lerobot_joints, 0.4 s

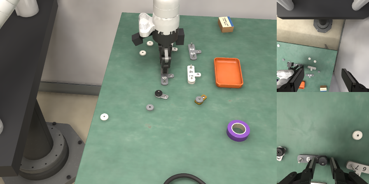R joints 40 56 62 72 -48 79 -161, 626 -204 33, 0 0 -100, 0 100 0, 36. L joints 39 31 0 41 0 108 141, 460 1 323, 0 0 -100, 0 100 0, 85. Camera 543 -953 730, 0 67 -74, 100 -3 -3
{"right_j1.pos": 40.3, "right_j2.pos": 55.7, "right_j3.pos": 62.0, "right_j4.pos": 72.0, "right_j5.pos": -48.1, "right_j6.pos": 78.7, "right_j7.pos": -161.5, "right_grip.pos": 43, "left_j1.pos": 39.3, "left_j2.pos": 31.3, "left_j3.pos": -0.2, "left_j4.pos": 40.6, "left_j5.pos": 0.1, "left_j6.pos": 107.9, "left_j7.pos": 140.6, "left_grip.pos": 100}

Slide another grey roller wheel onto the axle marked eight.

{"right_j1.pos": 40.2, "right_j2.pos": 54.4, "right_j3.pos": 62.5, "right_j4.pos": 70.7, "right_j5.pos": -46.9, "right_j6.pos": 80.7, "right_j7.pos": -162.3, "right_grip.pos": 90, "left_j1.pos": 39.3, "left_j2.pos": 31.3, "left_j3.pos": -0.2, "left_j4.pos": 40.6, "left_j5.pos": 0.1, "left_j6.pos": 108.0, "left_j7.pos": 140.6, "left_grip.pos": 100}
